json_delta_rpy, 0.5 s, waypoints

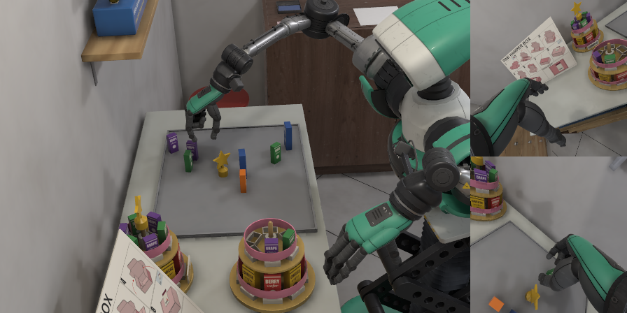R 576 -231 170, 0 8 -100, 100 2 0, 20, tips 15 22 125, 15 72 126, 6 44 74, -10 40 66, -22 39 60. L 351 382 261, 0 0 -100, -100 0 0, 96, tips 15 12 123, 21 -106 124, 4 -106 125, -13 -107 122, -28 -104 102. Base. Camera 632 1090 1009, -8 -82 -57, -99 14 -6

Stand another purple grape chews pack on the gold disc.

{"right": {"position": {"x": 28.1, "y": -134.8, "z": -63.4}, "rotation": {"roll": -4.5, "pitch": 0.0, "yaw": -25.6}, "grip": 0.20, "thumb": {"thumb_x": -0.1, "thumb_y": 0.1, "thumb_z": 0.0}, "index": {"index_x": -0.2, "index_y": -0.4, "index_z": 0.0}, "middle": {"middle_x": 0.1, "middle_y": 0.1, "middle_z": -0.6}, "ring": {"ring_x": 0.0, "ring_y": 0.0, "ring_z": 0.1}, "little": {"little_x": 0.2, "little_y": 0.0, "little_z": 0.0}}, "left": {"position": {"x": 0.0, "y": -0.1, "z": -0.5}, "rotation": {"roll": 0.0, "pitch": 0.1, "yaw": 0.0}}, "base": {"forward": 0.1, "left": 0.1, "turn_left": 0.0}}
